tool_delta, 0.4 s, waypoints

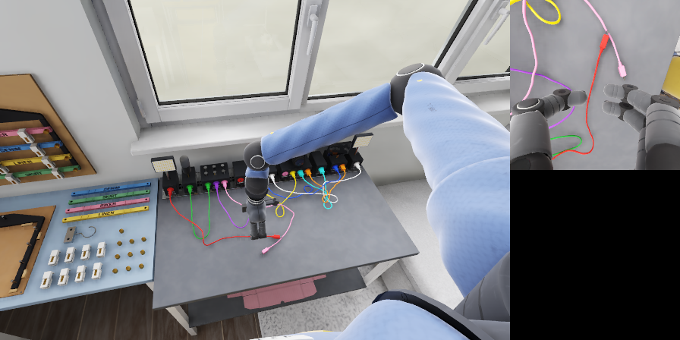R 31 877 479, 1 100 -5, 19 -5 -98, 24, tips 0 -24 159, 15 23 160, -15 23 160. Base. Head -16 49. Camera 961, 3 75 66, 100 -4 0

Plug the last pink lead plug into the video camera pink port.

R535566525505502442501t500500500i500501500m500500501 B500500500
